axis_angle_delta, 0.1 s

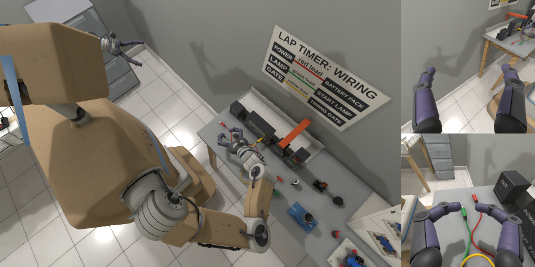R 389 -123 62, 19 88 -44, 98 -20 1, 23, tips 0 -20 130, 0 20 131. L 326 443 197, 72 -56 -41, -60 -80 2, 126, tips 0 75 146, 0 -74 147. Base. Camera 126 -363 917, 18 34 -92, 76 -64 -9

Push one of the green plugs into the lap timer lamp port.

right position: -0.4 1.2 -1.6; rotation: -0.04 0.05 1.00 9.0; thumb: 0.0 0.0 0.0; index: 0.0 0.0 0.0
left position: 0.0 0.0 0.0
base: 0.0 0.0 0.0
